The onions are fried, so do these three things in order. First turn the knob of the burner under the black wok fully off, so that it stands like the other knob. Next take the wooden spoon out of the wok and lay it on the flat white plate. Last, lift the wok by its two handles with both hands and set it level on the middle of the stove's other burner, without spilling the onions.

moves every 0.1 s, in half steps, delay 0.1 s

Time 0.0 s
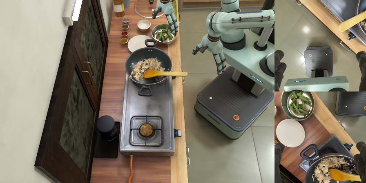C557 R519798576500600500567500426152t500408677i515590678m485590678e597717616 L571781483500600500433500574152t500592677i515409678m485409678e659722488

hold
Rt500504500i500497500m500497500 L500504503503502503500t500496500i500504500m500504500
Rt500507500i500493500m500493500 L498510507504506507500t500493500i500508500m500508500
Rt500510500i500490500m500490500 L494524511508512514500t500490500i500510500m500510500
Rt500510500i500489500m500489500 L488538514513518523500t500489500i500510500m500510500
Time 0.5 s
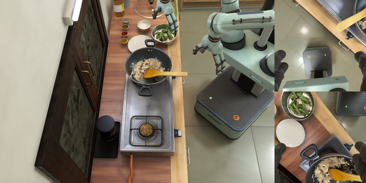C557 R519798576500600500567500426145t500415677i515583679m485583679e597717616 L570784484495600503436494577145t500585677i515417678m485417678e662721487

Rt500509500i500489500m500489500 L483550514514522530500t500490500i500510500m500510500
Rt500508500i500489500m500489500 L478558515513526534500t500492500i500511500m500511500e550492459
Rt500506499i500490499m500490499 L475562515510526537500t500494500i500511500m500511500e545498458
Rt500506499i500490499m500490499 L476564512507526537500t500495500i500511500m500511500
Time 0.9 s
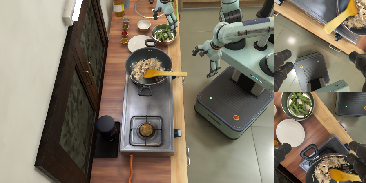C557 R519798576500600500567500426121t500426677i515570678m485570678e597717616 L565795488474595515455474585121t500574677i515430678m485430678e671720479

Rt500506500i500489500m500489500 L477568510504526537500t500494500i500511500m500511500
Rt500507500i500489500m500489500 L476570512501524537500t500493500i500511500m500511500
Rt500508500i500488500m500488500 L477572513499522537500t500492500i500511500m500511500
Rt500509500i500488500m500488500 L480574516499520537500t500492500i500511500m500511500
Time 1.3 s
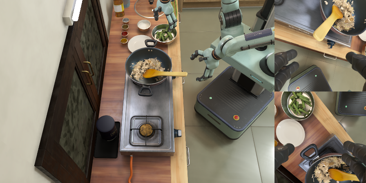C557 R519798576500600500567500426101t500434677i515557678m485557678e597717616 L559810491454586523478465591101t500566677i515443678m485443678e675721472

Rt500509500i500488500m500488500 L482574519497518535500t500491500i500512500m500512500
Rt500509500i500495500m500495500 L488574522494516535500t500491500i500512500m500512500
Rt500509500i500495500m500495500 L489574526494514535500t500491500i500512500m500512500
Rt500509500i500496500m500496500 L492572529493512534500t500491500i500512500m500512500
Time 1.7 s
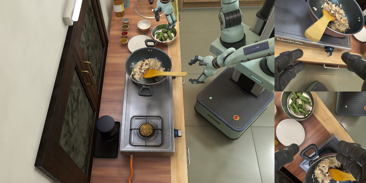C557 R519798576500600500567500426080t500444677i515547678m485547678e597717616 L556825496438573527498465594077t500556677i515456678m485456678e673726463

Rt500509500 L493570531493510531500t500491500i500512500m500512500
Rt500502500i500498500m500498500 L495568532493508531500t500490500i500505500m500505500
Rt500510499i500491499m500491499 L497568535493508531500t500489500i500505500m500505500
Rt500502500i500499500m500499500 L500568538490506531500t500489500
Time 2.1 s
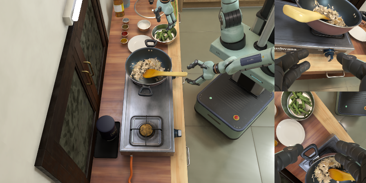C557 R519798576500600500567500426069t500452677i515543678m485543678e597717616 L554839502425559528512471595056t500545677i515466678m485466678e664736455

Rt500503500i500498500m500498500 L501566540489504529500t500489500e430568469
Ri500504500m500504500 L501566543490504528500t500493498i500506498m500506498e429588459
L503566541490504528500t500498500i500500499m500500499e425602463
Ri500502500m500502500 L504566543488502528500t500499500e420606476
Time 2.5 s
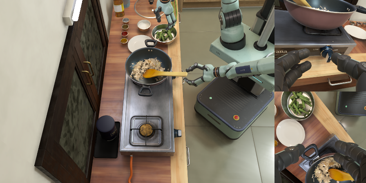C557 R519798576500600500567500426066t500455677i515543678m485543678e597717616 L555853511415545527520481596041t500535676i515471677m485471677e649753448

L504562543488502528500t500499501i500497501m500497501e420610487
L504558540489500526500t500498500
L505544531492500521500
L503528521495500513500
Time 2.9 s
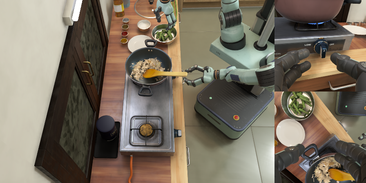C557 R518798576500600500567500426066t500455677i515543678m485543678e597717616 L555865519408531524523492597044t500534677i515467678m485467678e635775447

L501512510497500506500
hold
hold
hold
L491502503t500496500i500503500m500503500
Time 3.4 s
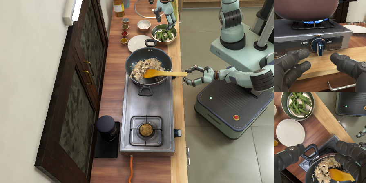C557 R519798576500600500567500426066t500455677i515543678m485543678e597716616 L556866520407529524523494597044t500533677i515467678m485467678e633778447

L480506505t500495500i500505500m500505500
L466512510t500495500i500505500m500505500
L457514513501500501500t500495500i500505500m500505500
L457516513t500495500i500505500m500505500
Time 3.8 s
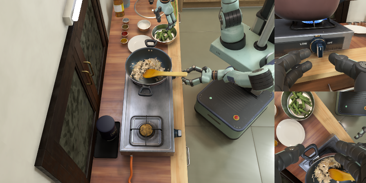C557 R519798576500600500567500426066t500455677i515543678m485543678e597716616 L550868522407529524523494597034t500529677i515472678m485472678e630781449

L463512510t500495500i500505500m500505500
L474508508t500495500i500505500m500505500
L484504504t500495500i500505500m500505500
Lt500495500i500505500m500505500
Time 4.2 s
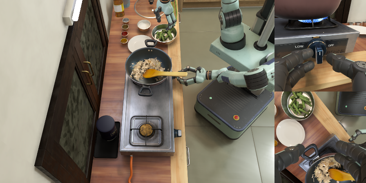C557 R518798576500600500567500426066t500455677i515543678m485543678e597716616 L543870524407529524523494597023t500523677i515477678m485477678e627783452

Lt500495500i500505500m500505500
Lt500495500i500505500m500505500
Lt500495500i500505500m500505500
Lt500499500i500505500m500505500
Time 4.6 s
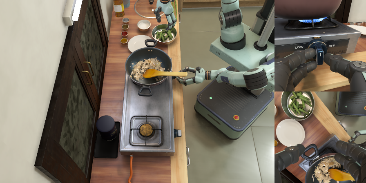C557 R519798576500600500567500426066t500455677i515543678m485543678e597716616 L543870524407529524523494597012t500517677i515482678m485483678e627783452

Li500502500m500501500
Lt500490496i500507497m500508497
L499500501501500499500t500480491i500513494m500514494
Lt500473486i500519491m500520491
hold
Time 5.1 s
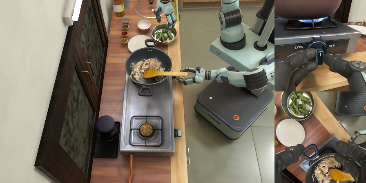C557 R518798576500600500567500426066t500455677i515543678m485543678e597716616 L543870524407529524523493597008t500515676i515485678m485484678e627783452

L500500500493502501500t500475487m500520491
L500500500481506504500
L500500500464512509500e487468533
L500500500444518514500
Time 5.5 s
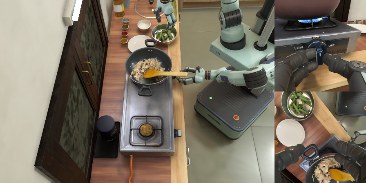C557 R519798576500600500567500426066t500455677i515543678m485543678e597717616 L543870524407529524526502597008t500515676i515484678m485486678e625780456

L500500500429522517500
L501500501421524518500
L501500501420526520500i500521491m500517493e477454581
L500500503420526520500
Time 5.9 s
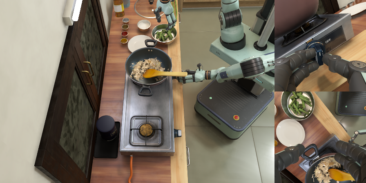C557 R519798576500600500567500426066t500455677i515543678m485543678e597717616 L543870524407529523536552578008t500515676i515483678m485487677e621770470

L500500503421526518500
L500500503424526518500i500523490m500515494
L498500504427524519500
L498502504433522516500
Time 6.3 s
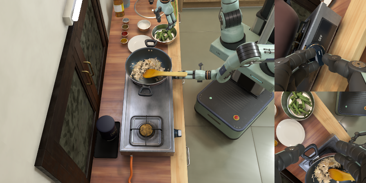C557 R519798576500600500567500426066t500455677i515543678m485543678e597717616 L543870523407529523535588531007t500515676i515483678m485488676e618764486

L496502504441520513500e489488568
L496502504453516511500
L496502504464512509500m500514496
L496502504476510506500
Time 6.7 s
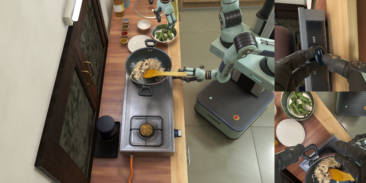C557 R519798576500600500567500426066t500455677i515543678m485543678e597717616 L543870523407529523527596490007t500515676i515483678m485488676e617762497

L496502504487508504500
L496504504496504501500
hold
hold
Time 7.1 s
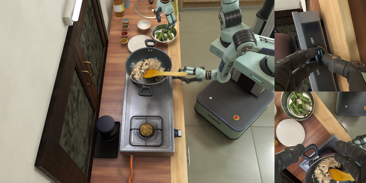C557 R519798576500600500567500426066t500455677i515543678m485543678e597717616 L544870523407529523525595481007t500515676i515483678m485488676e617762498

L500500500500500500500
hold
hold
hold
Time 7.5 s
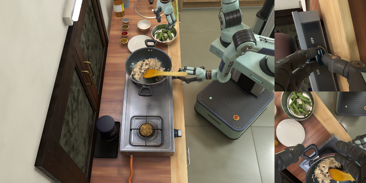C557 R519798576500600500567500426066t500455677i515543678m485543678e597717616 L544870523407529522525595481007t500515676i515483678m485488677e617762498

L500500500500500500500
R500500500
hold
hold
R501500499 Lt500477489m500513495
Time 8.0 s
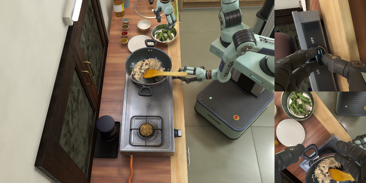C557 R519798576500600500567500426066t500455677i515543678m485543678e597717616 L544870523407529522525595481006t500514676i515484678m485488677e617762498

R503500489500506497500 Lt500489495i500511496m500506498
R504502475500512494500 Lt500501500i500500501m500501500
R508504449502520490500 L499502501500504500500i500499500m500499500
R510508428502530487500e491492396 L501502501
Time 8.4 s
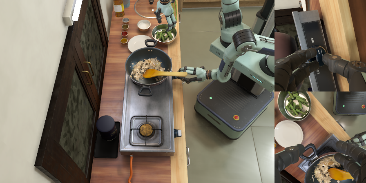C557 R520798570504600500561498421066t500455677i515543678m485543678e597715605 L544870523407529523525595481009t500516676i515482679m485487677e617762498

R510512411502538485500e478502397 L508500500t500500499i500499499m500499500
R511516403502544482500e473512394 L520496498499502499500t500501500i500499500m500499500
R512516393504548480500e470520386 L533490494t500506500i500495499m500494499
R514516383504552477500 L541486489t500510501i500492500m500490500
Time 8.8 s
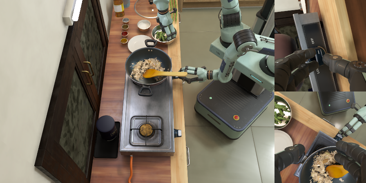C557 R522801550517599499533494406066t500455677i515543678m485543678e592717582 L548869523407529524525595480012t500518676i515480678m485485677e618760497

R512520377502554476500 L541488489t500511501i500491500m500488501
R509522374502556476500 L536488491i500494500
R508524370502558476500e465554401 L527492494
R511522367501558475500e468558407 L520494495t500502500
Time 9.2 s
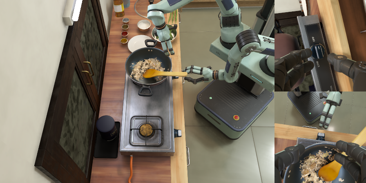C557 R524806523533594492491495401066t500455677i515543678m485543678e584727559 L555866521407529524525595480033t500528677i515472678m485474678e620758493

R509522380501552475500
R507518398499544479500 L503498500
R504512428498534486500
R505506455497522491500
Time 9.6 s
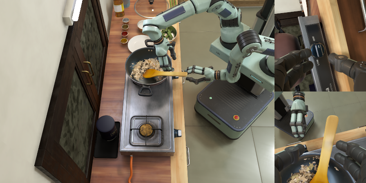C557 R526810501543588481460500409066t500455677i515543678m485543678e578737546 L557866520407529524525595480034t500529677i515472678m485473678e620758493

R504500477499510496500
hold
hold
hold
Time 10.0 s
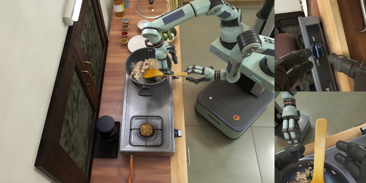C557 R526810498544587479456500410066t500455677i515543678m485543678e578738545 L557866520407529524525595480034t500529677i515472678m485473678e620758493

hold
R501510499t500501500i500499500m500499500
R506524497t500504500i500496500m500496500
R510540496t500505500i500495500m500495500
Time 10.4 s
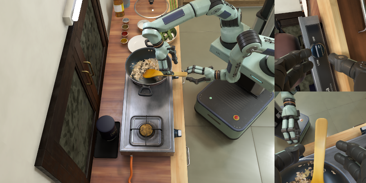C557 R527812498544587478456500410065t500455677i515543678m485543678e578738544 L557866521407529524525595480034t500529677i515472678m485473678e620758493

R512550495500502503500t500505500i500495500m500495500e514504479
R512550495t500505500i500495500m500495500e514506476
R509542495t500505500i500495500m500495500e508508482
R504530499t500505500i500495500m500495500e502506490
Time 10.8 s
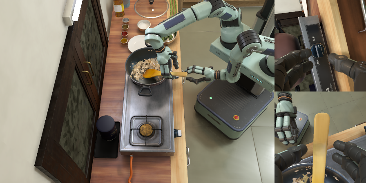C557 R529822496543588478455500411053t500461677i515537678m485537678e580739540 L557866520407529524525595480034t500529677i515472678m485473678e620758492

R503518500t500505500i500495500m500495500e500504494
R501508499t500505500i500495500m500495500e500502497
Rt500505500i500495500m500495500e500500497
R500500500t500505500i500496500m500496500
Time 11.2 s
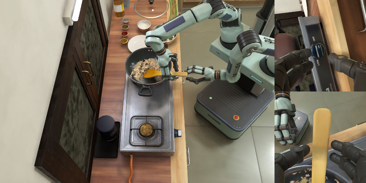C557 R529825496542588478455500411041t500467677i515531678m485531678e580740539 L557866521407529524525595480034t500529677i515472678m485473678e620758493

Rt500505500i500496500m500496500
Rt500505500i500496500m500496500
Rt500505500i500496500m500496500
Rt500505500i500496500m500496500
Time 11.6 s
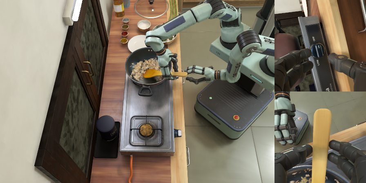C557 R529825496542588478455500411032t500473677i515527678m485527678e580740539 L557866521407529524525595480034t500529677i515472678m485473678e620758492

Rt500504499m500498500
Rt500514495i500490497m500490497
Rt500523490i500483494m500483494
Rt500525489i500480493m500480493
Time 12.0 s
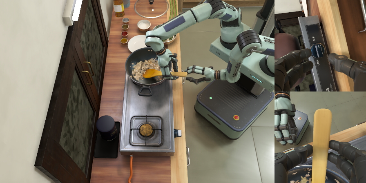C557 R529825496542588478455500411028t500475676i515526678m485526678e580740539 L557866521407529524525595480034t500529677i515472678m485473678e620758492

Rt500525490i500479493m500479493
hold
R500498500
R501492499
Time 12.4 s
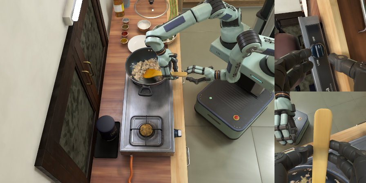C557 R529825496542588478455500411028t500476676i515526678m485526678e580740539 L557866520407529524525595480034t500529677i515472678m485473678e620758492

R503482500
R506468497501500504500
R507458496504500510500
R510450496508500517500
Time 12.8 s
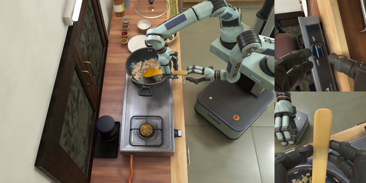C557 R530819496540589479455499411028t500476676i515526678m485526678e583737541 L557866521407529524525595480034t500529677i515472678m485473678e620758492

R510446496512500522500e555472495
R512448495513498523500e560476491
R510454493512498524500e557480494
R507466496509500519500
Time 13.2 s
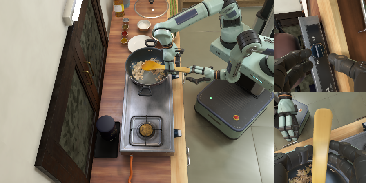C557 R532809495524596487455499411028t500476676i515526678m485526678e595731540 L557866520407529524525595481034t500529677i515472678m485473678e620758492

R504478499505500512500
R500492500504500504500
R500498500
hold
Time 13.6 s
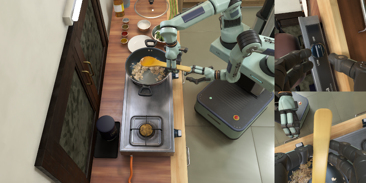C557 R532806495520598490455500411028t500476676i515526678m485526678e598730540 L557866520407529524525595480034t500529677i515472678m485473678e620758493

hold
hold
R499500501
R493502507500504500500
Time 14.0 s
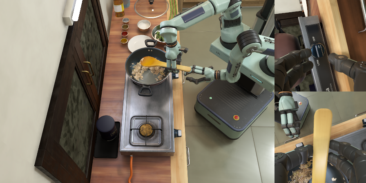C557 R532806495520598490455500411028t500476676i515526678m485526678e598730540 L557866520407529524525595480034t500529677i515472678m485473678e620758493

R482502516501506501500
R468504533501512501500
R452504548503518500500
R435506566503526500500e464508509
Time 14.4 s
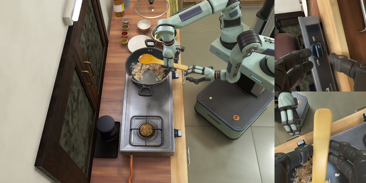C557 R526807501519598489448501415028t500476676i515526678m485526678e595731541 L557866520407529524525595480034t500529677i515472678m485473678e620758492

R422508578503530500500e460512510
R419510586503532503500e454512515
R416510592504534504500e451514518
R416510595504536504500e450516519
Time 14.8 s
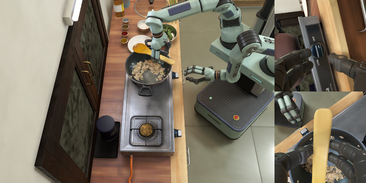C557 R509809519515598488429502429027t500476676i515526678m485526678e585733545 L557866521407529524525595480034t500529677i515472678m485473678e620758492

R414510596504536504500e447520519
R416512597504538504500e445522521
R417512599503540506500e444524522
R417516599503540506500e445528523
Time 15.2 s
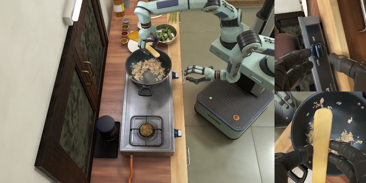C557 R491811540509599486412502452027t500476676i515526678m485526678e573738550 L557866520407529524525595480034t500529677i515472678m485473678e620758492

R418520600504542507500e443532523
R420528599504544507500e443538523
R423534596501546507500e443542523
R424544592503548506500
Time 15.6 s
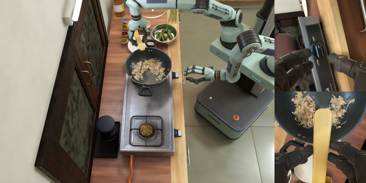C557 R474817561502599487402499482027t500476676i515526678m485526678e560747555 L557866520407529524525595480034t500529677i515472678m485473678e620758492

R426554588503550506500
R433570578504550504500
R441582569504550504500e447570508
R451598551504550502500e453578497
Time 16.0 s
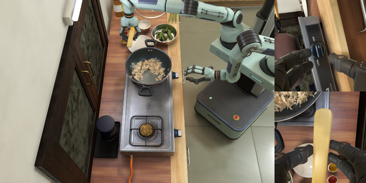C557 R460831579496599490402498518027t500476676i515526678m485526678e548760560 L557866521407529524525595480034t500529677i515472678m485473678e620758492

R461608534506548500500e459580491
R472612517506544497500e469580485
R484610504506538497500e475578479
R493596493506528497500t500523491i500479492m500479492e485566475
